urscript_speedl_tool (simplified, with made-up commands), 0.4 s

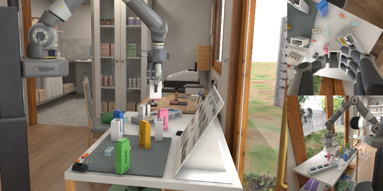R 64 182 1480, -4 99 10, -13 -10 99, 29, tips 0 -27 175, 30 25 178, 0 25 178, -30 25 178. Base. Camera 438, 0 17 99, 100 -1 0

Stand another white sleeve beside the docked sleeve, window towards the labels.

speedl(in_tool([-0.045, 0.247, 0.090, -0.08, -0.01, -1.15]), a=5)
rq_move(231)
set_thumb([0.000, 0.000, 0.000])
set_index([0.000, 0.000, 0.000])
set_middle([0.000, 0.000, 0.000])
set_ring([0.000, 0.000, 0.000])
set_base([0.000, 0.000, 0.000])
